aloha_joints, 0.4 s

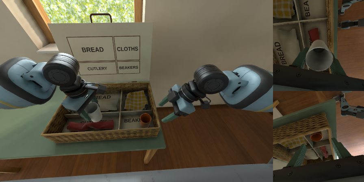R joints 106 56 -78 128 96 -69 -16, 399 -135 177, 3 47 -88, -100 6 0, 72. L joints 106 45 -72 122 92 -101 148, 409 177 185, -2 -4 -100, -95 32 1, 56. Torso joints 422. Base. Head -3 46. Camera 186 -4 532, 70 -4 -72, -5 -100 0
[1.844, 0.789, -1.255, 2.130, 1.611, -1.768, 2.581, 0.51, 1.843, 0.985, -1.363, 2.237, 1.679, -1.206, -0.284, 0.66, 0.422, 0.000, 0.000, 0.000, -0.051, 0.797]

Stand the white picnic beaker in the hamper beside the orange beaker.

[1.848, 0.634, -1.283, 2.080, 1.569, -1.762, 2.769, 0.49, 1.866, 1.188, -1.336, 2.311, 1.758, -1.213, -0.325, 0.66, 0.423, 0.000, 0.000, 0.000, -0.050, 0.795]
